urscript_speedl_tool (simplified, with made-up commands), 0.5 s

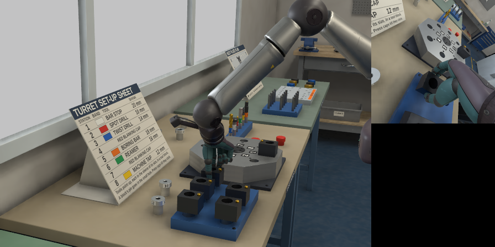R 90 512 1279, 0 100 0, 35 0 94, 42, tips 15 19 124, 24 76 125, 7 76 125, -10 40 63, -21 39 57. Base. Camera 590, 1 27 96, 100 -2 0

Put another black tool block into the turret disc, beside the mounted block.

speedl(in_tool([-0.002, 0.003, -0.091, 0.00, -0.01, -0.04]), a=5)
rq_move(183)
set_thumb([0.000, 0.003, -0.001])
set_index([0.000, -0.003, 0.001])
set_middle([0.001, -0.003, 0.000])
set_ring([0.000, 0.000, -0.008])
set_little([-0.001, 0.002, -0.007])
set_base([0.000, 0.000, 0.000])
